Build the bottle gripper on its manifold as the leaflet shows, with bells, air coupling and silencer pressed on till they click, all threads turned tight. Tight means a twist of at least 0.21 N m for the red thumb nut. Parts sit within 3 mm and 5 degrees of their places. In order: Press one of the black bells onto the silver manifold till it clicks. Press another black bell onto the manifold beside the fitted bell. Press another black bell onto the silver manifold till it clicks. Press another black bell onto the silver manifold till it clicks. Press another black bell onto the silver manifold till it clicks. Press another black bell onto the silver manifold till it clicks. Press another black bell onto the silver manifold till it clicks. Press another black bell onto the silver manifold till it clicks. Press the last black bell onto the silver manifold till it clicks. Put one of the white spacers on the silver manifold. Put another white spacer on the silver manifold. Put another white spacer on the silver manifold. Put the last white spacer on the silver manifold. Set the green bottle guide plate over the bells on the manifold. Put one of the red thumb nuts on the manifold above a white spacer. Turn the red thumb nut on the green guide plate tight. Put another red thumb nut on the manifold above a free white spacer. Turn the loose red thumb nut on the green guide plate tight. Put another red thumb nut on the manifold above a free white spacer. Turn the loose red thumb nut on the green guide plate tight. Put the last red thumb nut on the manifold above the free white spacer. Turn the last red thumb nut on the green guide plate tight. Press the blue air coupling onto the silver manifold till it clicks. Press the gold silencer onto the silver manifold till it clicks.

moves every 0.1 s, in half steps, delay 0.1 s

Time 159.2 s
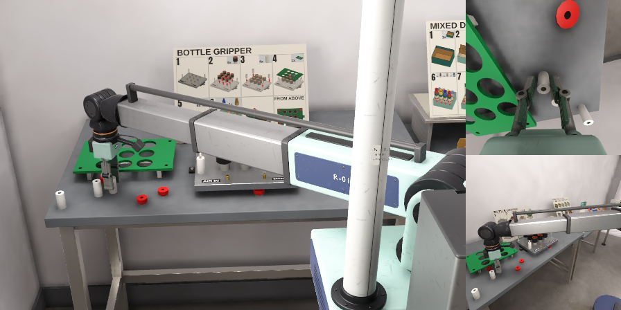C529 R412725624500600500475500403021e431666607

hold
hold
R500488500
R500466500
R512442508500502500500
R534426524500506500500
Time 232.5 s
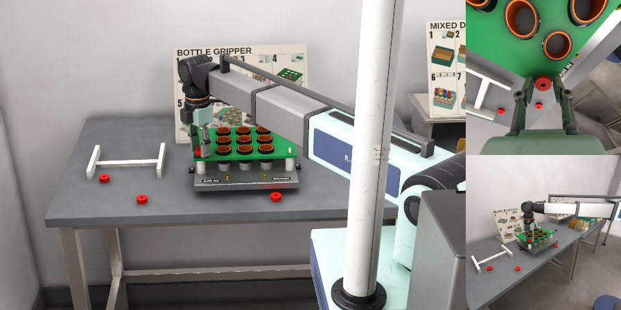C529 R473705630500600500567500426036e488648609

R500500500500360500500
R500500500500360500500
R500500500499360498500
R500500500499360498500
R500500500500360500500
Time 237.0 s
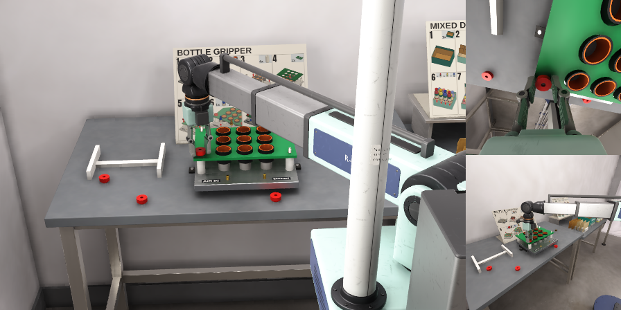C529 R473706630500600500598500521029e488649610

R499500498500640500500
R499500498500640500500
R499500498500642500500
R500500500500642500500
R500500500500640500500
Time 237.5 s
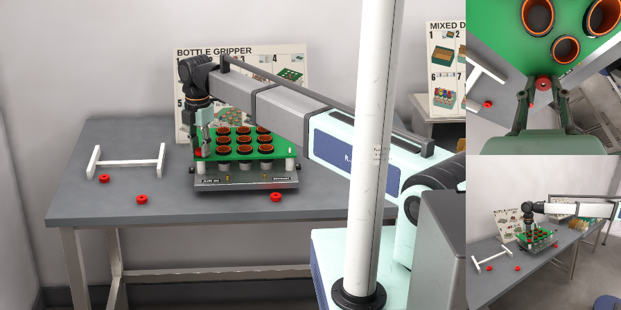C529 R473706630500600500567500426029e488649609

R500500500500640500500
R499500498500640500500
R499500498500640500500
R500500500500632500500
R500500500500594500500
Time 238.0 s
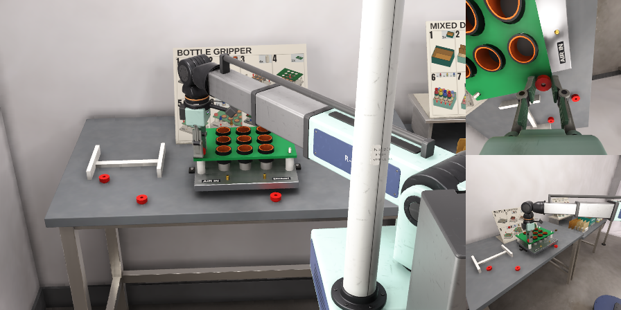C529 R473706630500600500470500405029e488649609

R500500500500550500500
hold
hold
hold
R500500500500500500510
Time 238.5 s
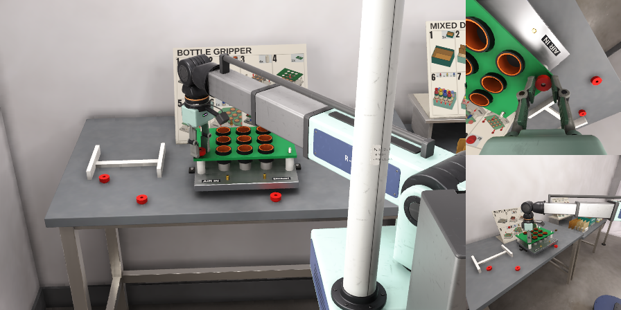C529 R473706630500600500434500425029e488649609

R500500500500500500508
hold
hold
R500500500500492500500
R500500500500454500500
R500500500500410500500
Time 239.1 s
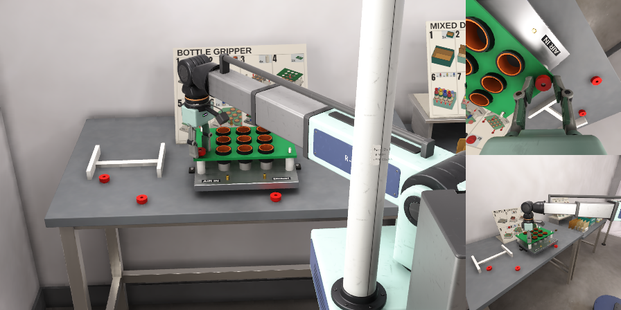C529 R473706630500600500434500425037e488649609

R500500500500376500500
R500500500500364500500
R500500500500360500500
R500500500499360498500
R500500500499360498500
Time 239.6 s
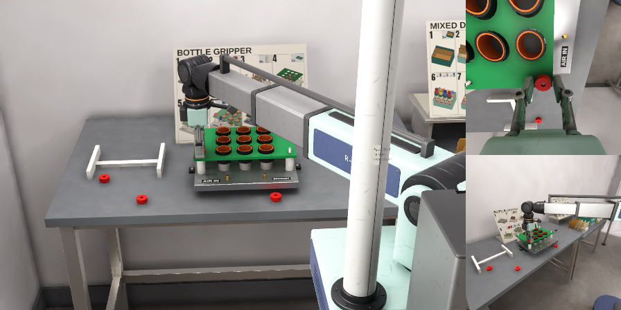C529 R473706630500600500511500401037e488649609

R500500500499360498500
R500500500500360500500
R500500500500360500500
R500500500500360500500
R500500500500360500500
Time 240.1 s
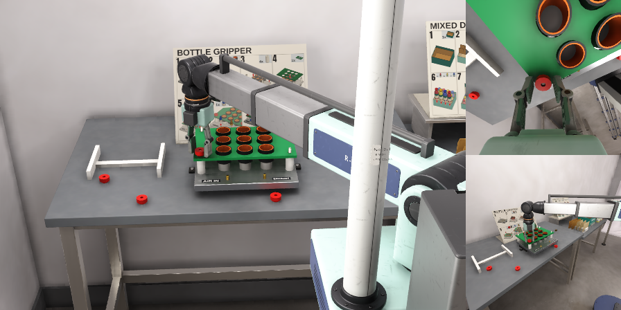C529 R473706630500600500591500459037e488649609

R500500500500360500500
R500500500499360498500
R500500500499360498500
R500500500499360498500
R500500500500360500500
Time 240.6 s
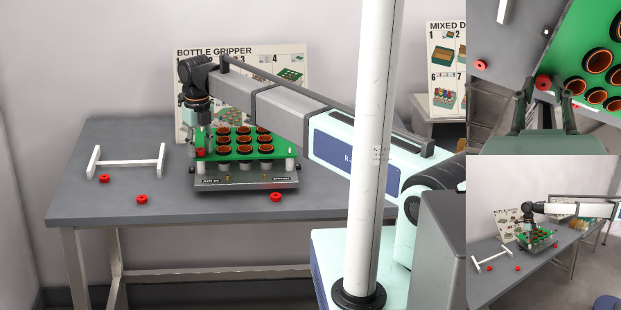C529 R473706630500600500581500558037e488649609

R500500500500360500500
R500500500500360500500
R500500500500360500500
R500500500500360500500
R500500500500360500500
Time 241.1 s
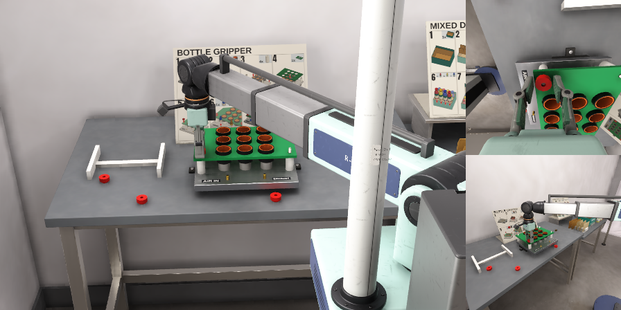C529 R473706630500600500490500600037e488649609

R500500500500360500500
R500500500500358500500
R500500500500358500500
R500500500500360500500
R500500500500360500500
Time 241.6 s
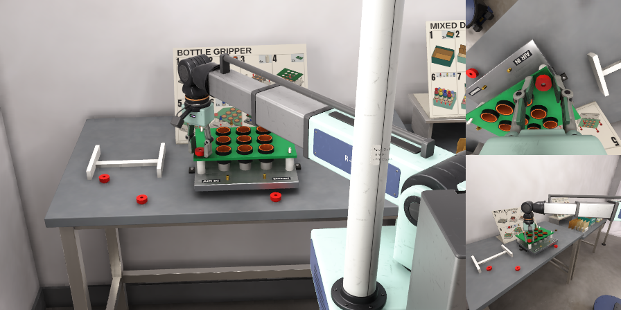C529 R473706630500600500409500541037e488649609

R500500500500368500500
R500500500500406500500
R500500500500450500500
hold
R500500500500498500481
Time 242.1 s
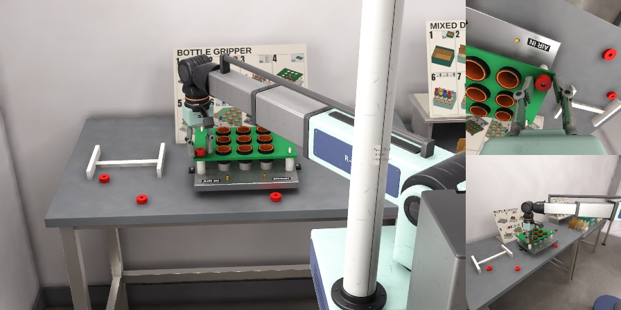C529 R473706630500600500408500462037e488649609

hold
hold
hold
R500500500500508500500
R500500500500546500500
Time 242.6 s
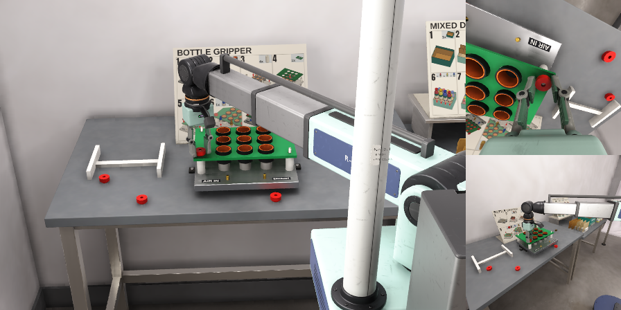C529 R473706630500600500408500461029e488649609

R500500500500590500500
R500500500500624500500
R500502500500636500500
R500500500500640500500
R500500500500640500500
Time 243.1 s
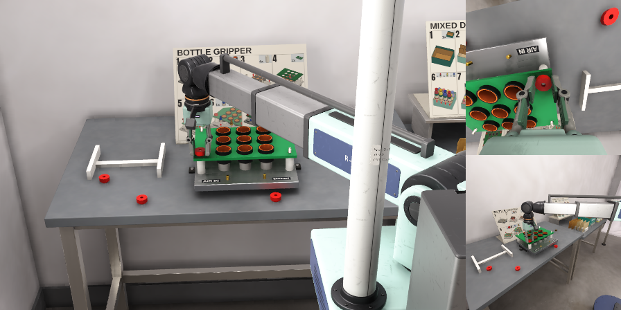C529 R473706630500600500402500522029e488649609

R500500500500640500500
R500500500500640500500
R500500500500640500500
R500500500500640500500
R500500500500640500500
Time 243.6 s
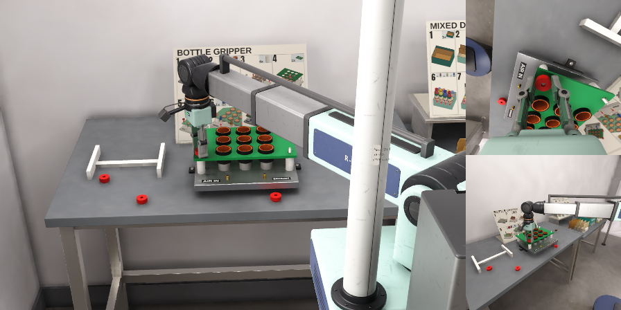C529 R473706630500600500470500595029e488649609

R500500500500640500500
R500500500500640500500
R500500500500640500500
R500502500500642500500
R500502500500642500500
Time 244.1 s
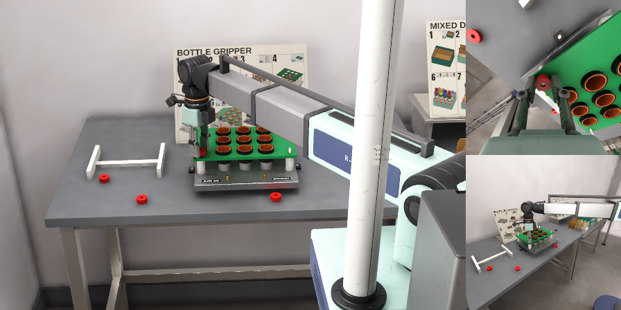C529 R473706630500600500567500574029e488649609

R500500500500640500500
R500500500500640500500
R500500500500640500500
R500500500500640500500
R500500500500640500500
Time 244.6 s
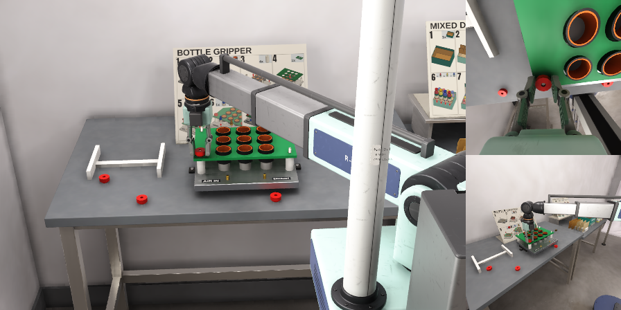C529 R473706630500600500598500479029e488649610

R499500498500640500500
R499500498500640500500
R499500498500640500500
R500500500500642500500
R500500500500642500500
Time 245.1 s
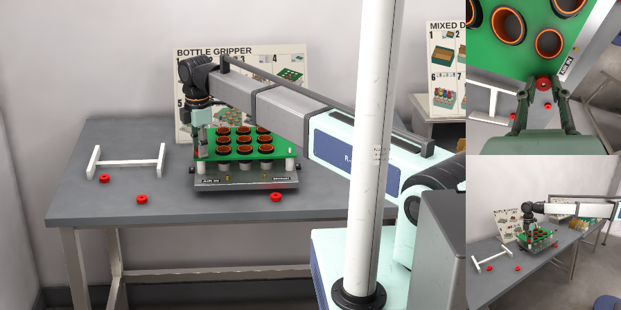C529 R473706630500600500531500405029e488649609

R500502500500640500500
R500502500500632500500
R500500500500594500500
R500500500500550500500
hold
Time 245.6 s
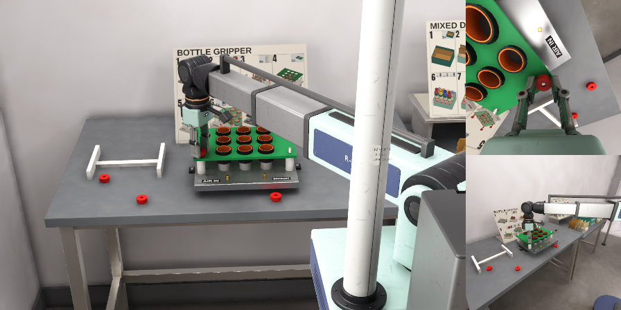C529 R473706630500600500439500421029e488649609

hold
hold
R500500500500500500510
R500500500500500500508
hold
hold
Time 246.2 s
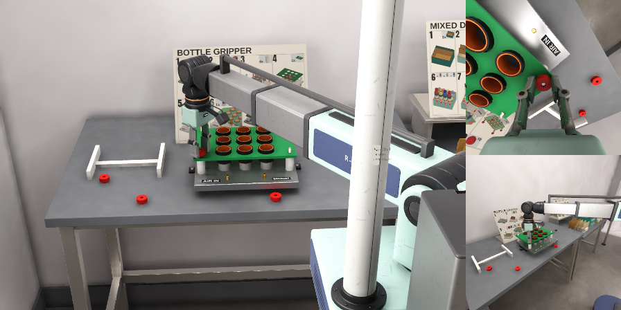C529 R473706630500600500433500425029e488649609

R500500500500494500500
R500500500500458500500
R500500500500416500500
R500500500500386500500
R500500500500374500500
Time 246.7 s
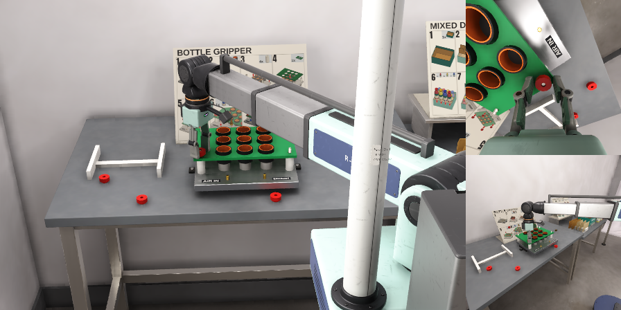C529 R473706630500600500450500413037e488649609

R500500500500372500500
R500500500500372500500
R500500500500372500500
R500500500500372500500
R500500500500370500500
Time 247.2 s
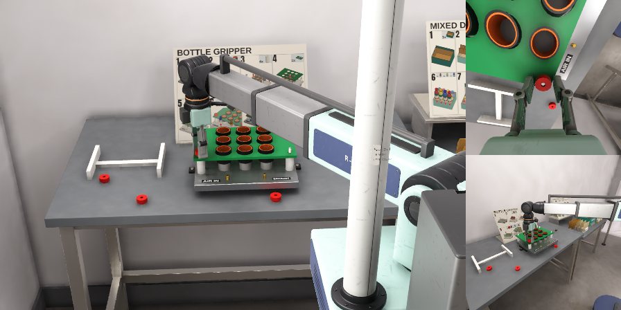C529 R473706630500600500541500409037e488649609

R500500500500370500500
R500500500500370500500
R500500500500372500500
R500500500500372500500
R500500500500372500500
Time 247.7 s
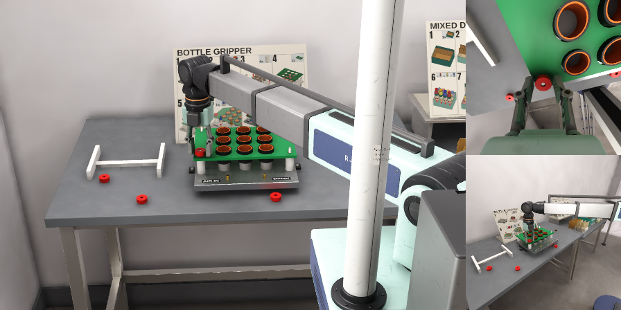C529 R473706630500600500598500482037e488649609

R500500500500370500500
R500500500502378499500
R500500500502414499500
hold
R500500500500486500500
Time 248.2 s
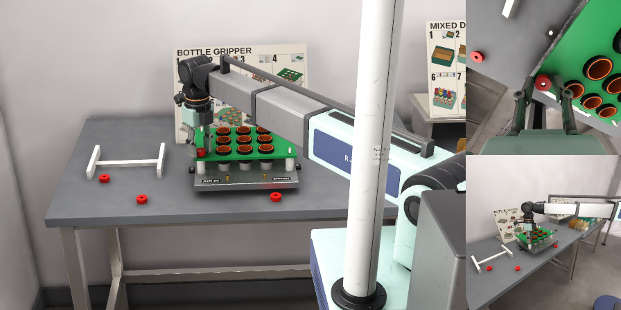C529 R473706630500600500576500565037e488649609

R500500500500496500481
hold
hold
hold
R500500500500508500500
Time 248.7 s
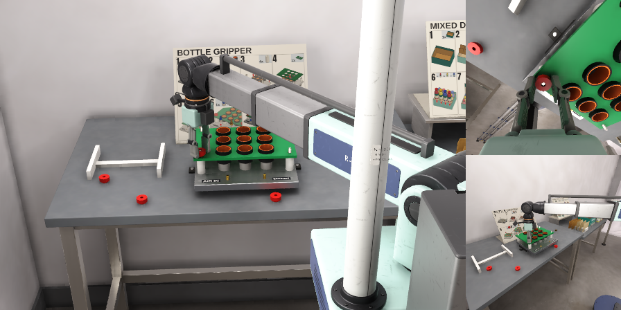C529 R473706630500600500571500570029e488649609

R500500500500542500500
R500500500500580500500
R500500500500610500500
R500500500500620500500
R500500500500624500500
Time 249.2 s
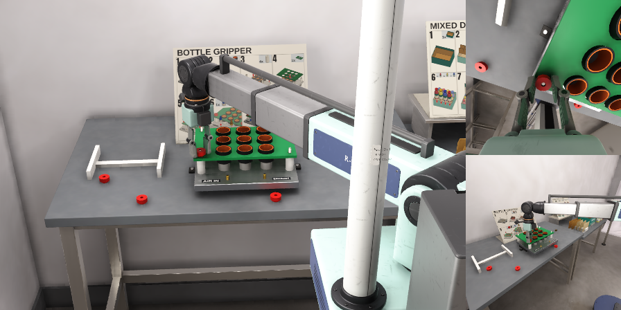C529 R473706630500600500592500539029e488649609

R500500500500624500500
R500502500500624500500
R500502500500624500500
R500502500500624500500
R500502500500624500500
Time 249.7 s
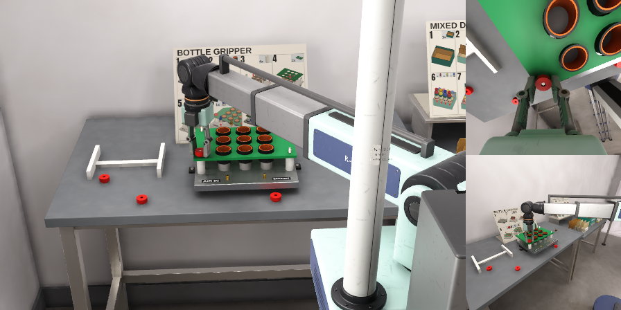C529 R473706630500600500587500450029e487649609

R500502500501624502500
R500500500501624502500
R500502500501624502500
R500500500500618500500
R500500500500584500500
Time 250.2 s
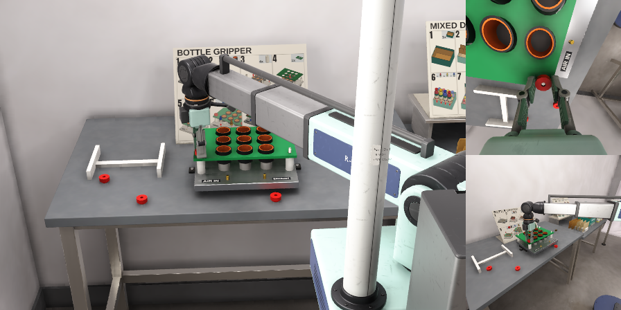C529 R473706630500600500513500401029e488649609

R500500500500546500500
hold
R502500499500508500500
hold
hold
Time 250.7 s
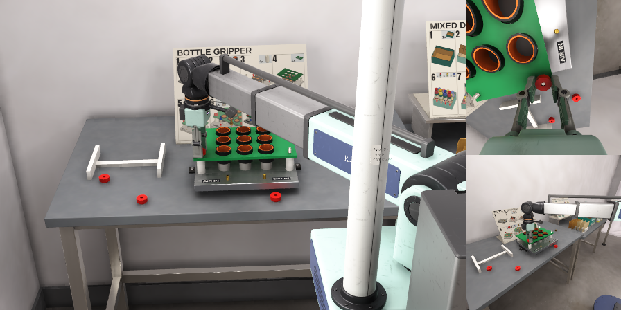C529 R473706630500600500478500402028e488649609

R502500499500504500510
hold
hold
hold
R498498501500500500500
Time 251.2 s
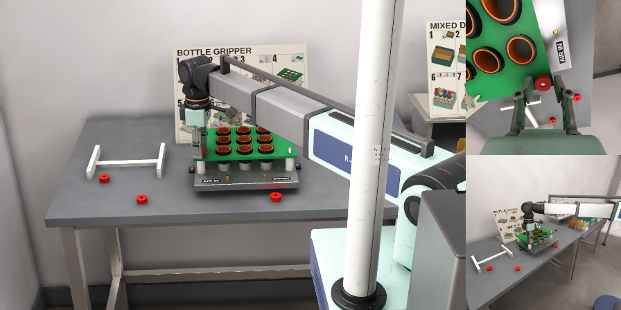C529 R473706630500600500477500403038e488649609

R493484501500494500500
R486470502500484500500
R470474502500468500500
R456488504500454500500
R440504507500438500500
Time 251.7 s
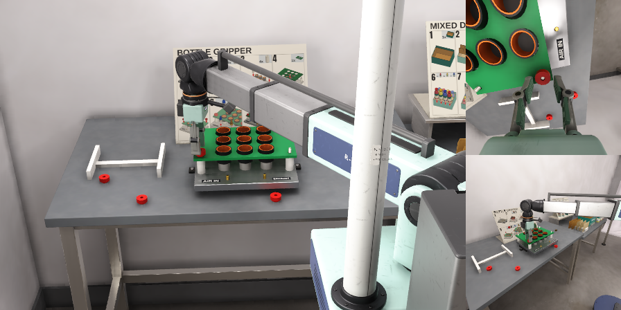C529 R471703630500600500484500401039e486646610

R431514510500428500503
R427518508500422500500
R427520508500420500500
R426518506500420500500
R424518508500420500500
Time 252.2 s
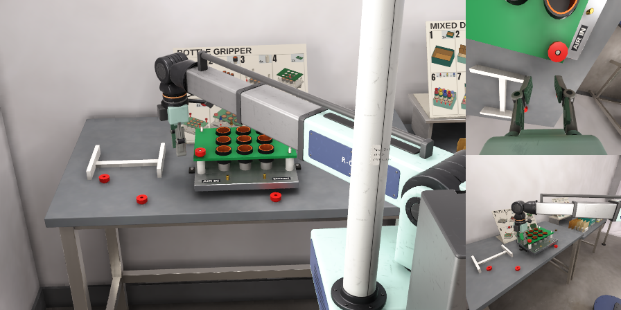C529 R457705632500600500536500407042e473648612

R426518509500420500500
R426518509500420500500
R424518508500420500503
R424518508500420500500
R426520509500420500500
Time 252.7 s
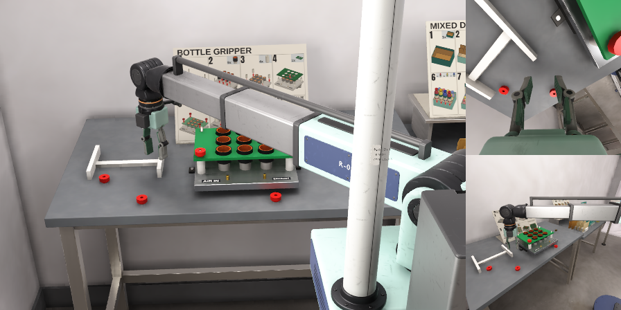C529 R441709633500600500582500443042e457651615

R426520509500420500500
R427520508500420500500
R426518506500420500500
R426518506500418500500
R424518508500418500503
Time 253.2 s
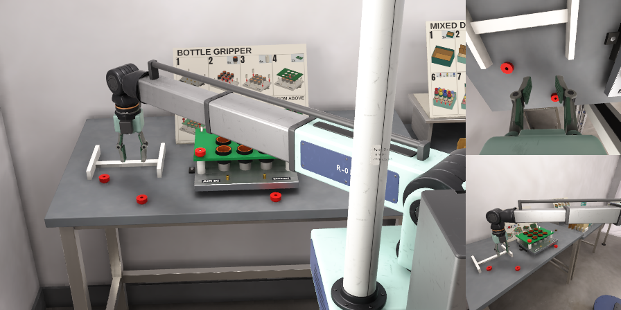C529 R425713635500600500600500500044e442655617

R426518509500420500500
R426518509500420500500
R430518508500426500500
R440516507498434501500
R459510504498456501500
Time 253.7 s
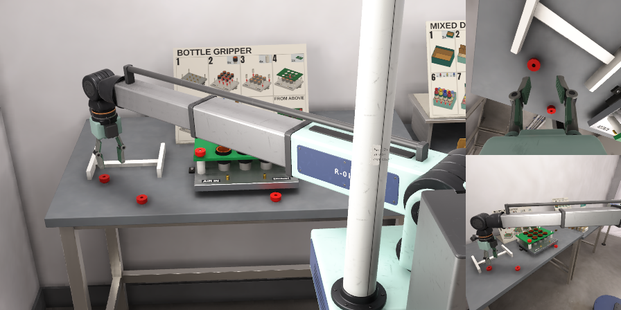C529 R409717637501600500583499556048e427659620

hold
hold
hold
hold
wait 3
R500516500
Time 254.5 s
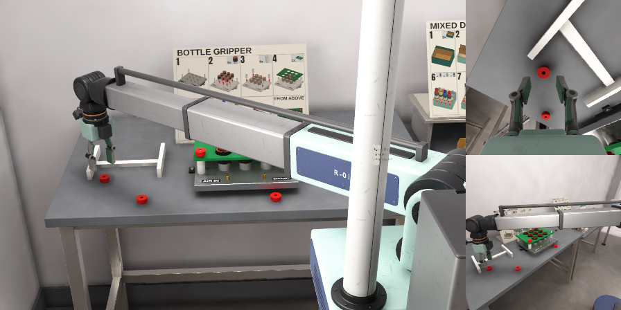C529 R404718638500600500570500571048e422660621

R500534500
R500552500
R501558502
R501546502
R500530500
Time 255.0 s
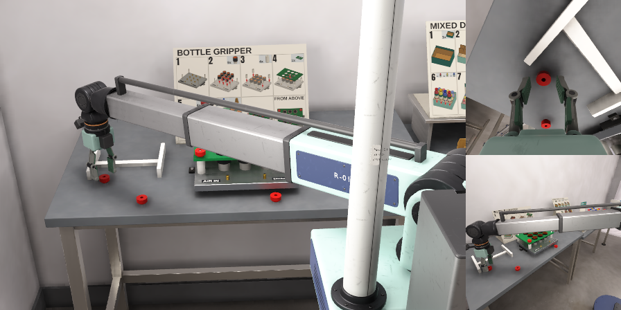C529 R404727638500600500570500571048e422666621

R500516500
R500506500502500499470
R500502500
hold
hold
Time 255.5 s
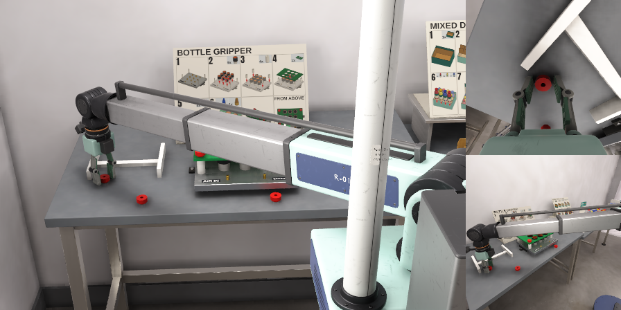C529 R404730638500600500570499571029e422670621

hold
hold
R501496502500498500500
R508474503500488500500
R517452507500476500500
R534448515498458501500
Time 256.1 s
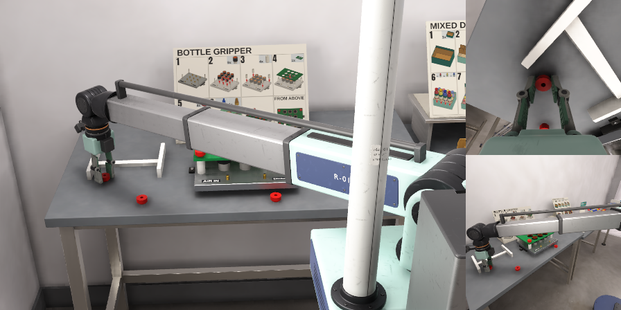C529 R404727638500600500568499574028e422669621

R550458520498442501500
R561470527500432500500
R565472528500428500500
R569474530502424499500
R573474532499420498500
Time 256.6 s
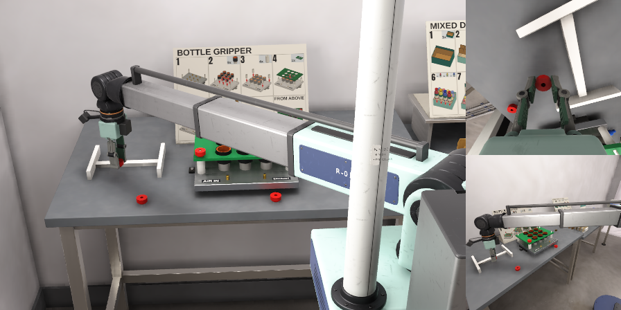C529 R416719643500600500529500596028e432661625

R577474534499418498500
R577472534500416500500
R577472534500416500500
R577470534500414500500
R577472534502414499500
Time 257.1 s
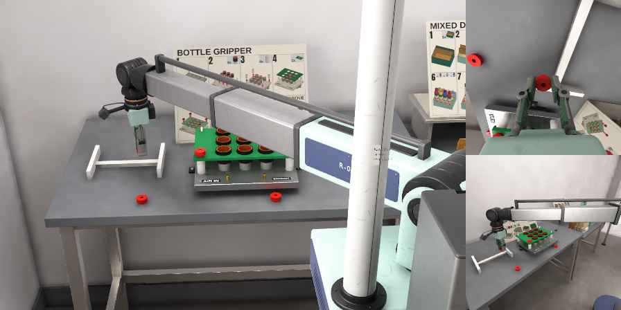C529 R432713650500600500468500595028e447656630

R577472534502414499500
R577474534500416500500
R577472534500416500500
R577472534500416500500
R577472534500414500500
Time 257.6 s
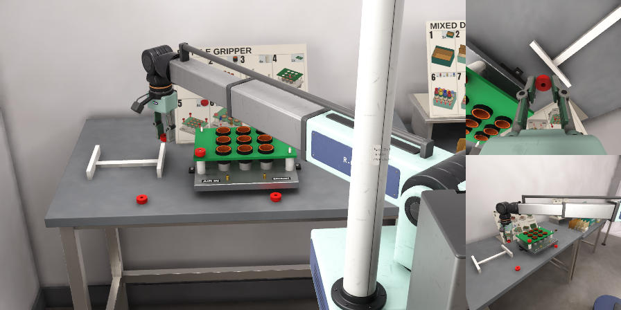C529 R449707657500600500418500558028e462650636

R577472534499414498500
R577472534499414498500
R577472534502416499500
R574474531500418500500
R561490527500432500500
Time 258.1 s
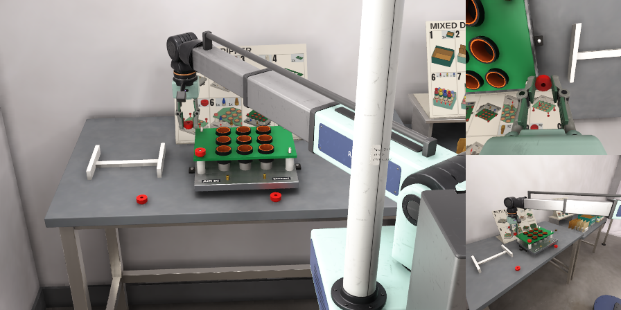C529 R466701664500600500400500498028e477645642

R544504520500452500500
R523512512500472500500
hold
hold
hold
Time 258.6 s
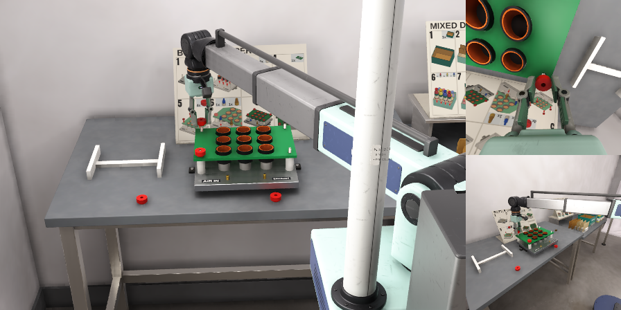C529 R473701667500600500405500469028e486645646

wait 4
R500506500
R500512500
R500518500
R500518500
hold
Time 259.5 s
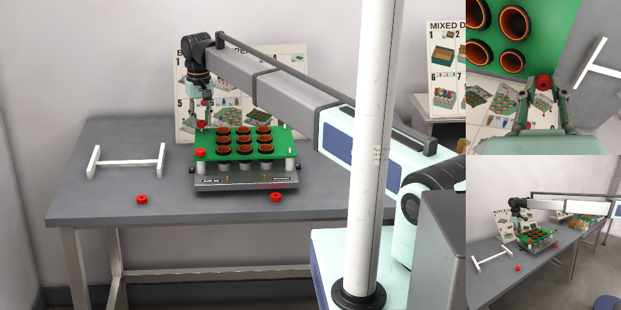C529 R473703667500600500405500469028e485646646

hold
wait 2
R500504500
R500508500500508500500
R500508500500546500500
R500504500500590500500
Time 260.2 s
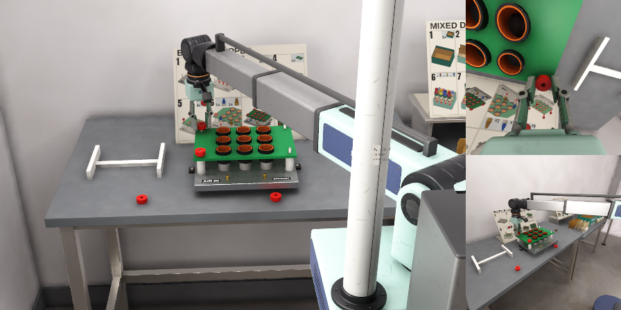C529 R473705667500600500404500470028e485648646

R500504500500624500500
R500504500500636500500
R500504500500640500500
R500504500500640500500
R500502500500640500500
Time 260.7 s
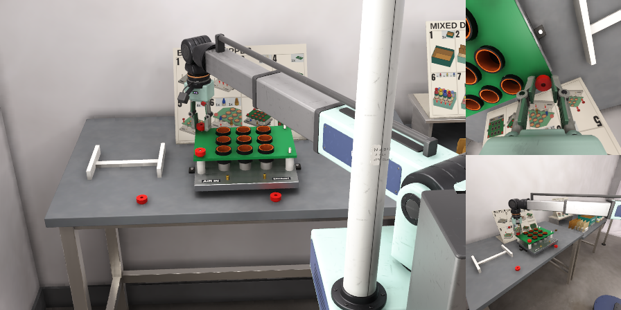C529 R473705667500600500413500550028e485648646

R500502500500640500500
R500502500500642500500
R500502500500642500500
R500502500500640500500
R500502500500640500500
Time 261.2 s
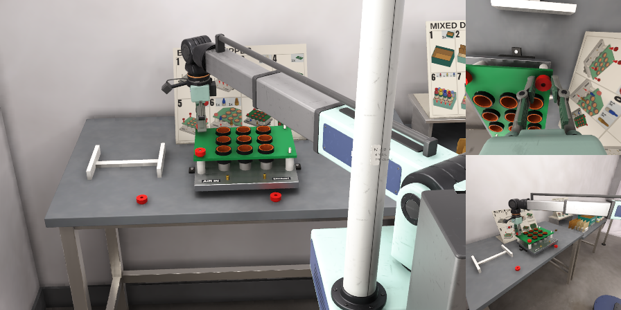C529 R473705667500600500500500600028e485648646

R500502500500640500500
R500502500500640500500
R500502500500640500500
R500502500500640500500
R500502500500642500500
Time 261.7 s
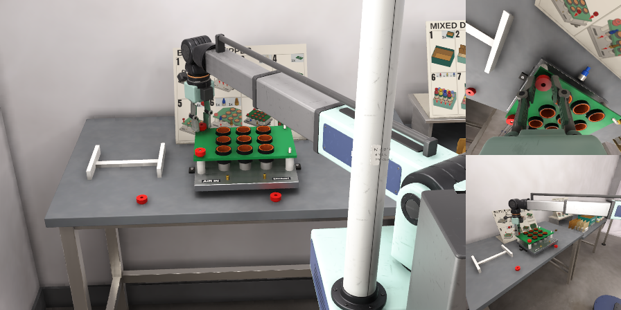C529 R473705667500600500586500551028e486648646

R500502500500642500500
R500502500500640500500
R500502500500640500500
R500502500500640500500
R500502500500640500500
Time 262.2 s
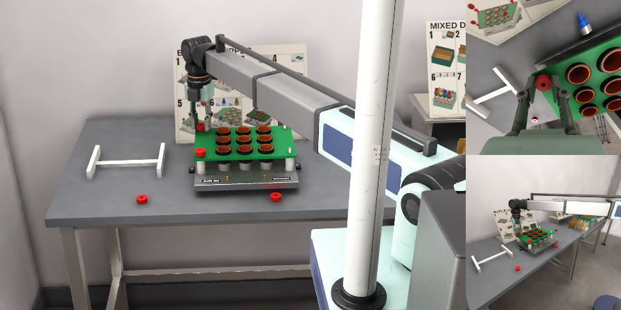C529 R473705667500600500587500451028e486648646

R500502500500640500500
R500502500500640500500
R500502500500642500500
R500502500500642500500
R500502500500640500500
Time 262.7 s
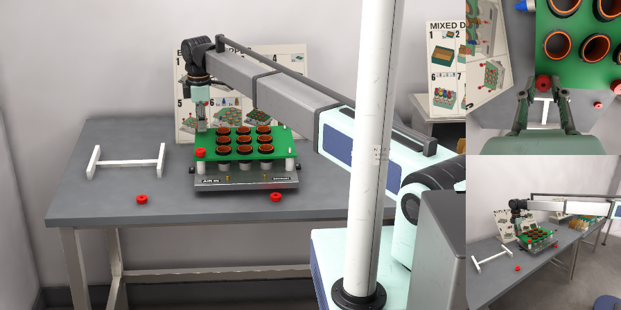C529 R473705667500600500501500400028e485648646

R500502500500632500500
R500502500500594500500
R500502500500550500500
hold
hold
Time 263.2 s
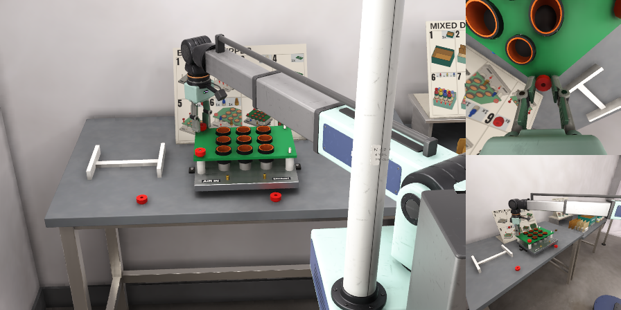C529 R473705667500600500428500431028e485648646

hold
R500502500500500500510
R500502500500500500508
R500500500
hold
